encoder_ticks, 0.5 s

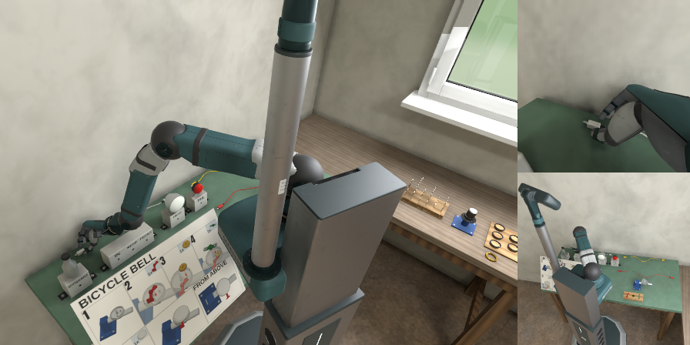R joints -51 76 84 -33 44, 457 545 18, -9 55 -83, 95 29 9, 11, tips 15 28 124, 15 65 126, 6 44 74. Torso joints 743. Camera -432 452 953, 66 -43 -61, -49 -87 9
1468,2913,3002,1676,2548,11,15,28,124,15,65,126,6,44,74,743

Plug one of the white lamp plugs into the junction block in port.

1466,2923,2990,1678,2547,8,15,32,124,15,61,126,6,43,74,743
